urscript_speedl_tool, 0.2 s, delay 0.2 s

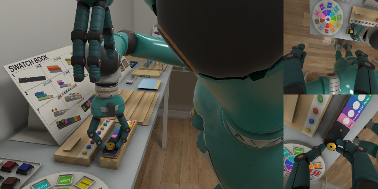R -90 357 546, 0 100 0, 93 0 38, 26, tips 0 -22 146, 12 21 146, -12 21 147. L -71 85 384, 0 100 0, 10 0 99, 126, tips 0 75 145, 12 -74 147, -12 -74 147. Base. Camera 431, 0 36 93, 100 0 0

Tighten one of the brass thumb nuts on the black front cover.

speedl(in_tool([-0.003, -0.003, 0.005, 0.01, -0.01, -1.14]), a=5) # right
rq_move(222) # right
set_thumb([0.000, 0.030, 0.000]) # right
set_index([0.000, -0.021, 0.000]) # right
set_middle([0.000, -0.024, 0.000]) # right
speedl(in_tool([0.000, 0.000, 0.000, 0.00, 0.00, 0.00]), a=5) # left
rq_move(0) # left
set_thumb([0.000, 0.000, 0.000]) # left
set_index([0.000, 0.000, 0.000]) # left
set_middle([0.000, 0.000, 0.000]) # left
set_base([0.000, 0.000, 0.00])
